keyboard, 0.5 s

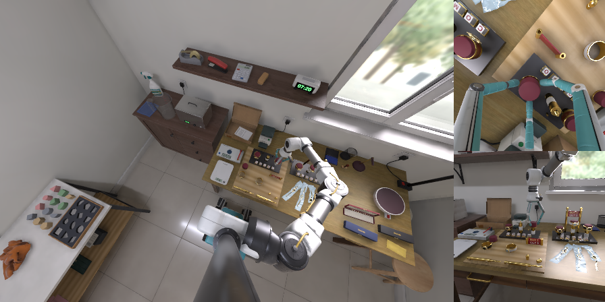R 418 1154 455, 0 100 0, -98 0 18, 52, tips 0 -32 198, 28 17 199, -28 17 199. Base. Camera 1258, 0 91 42, 100 1 0

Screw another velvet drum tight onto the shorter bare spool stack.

> a1 q59 z2 thumb 0 0 1 index 1 0 0
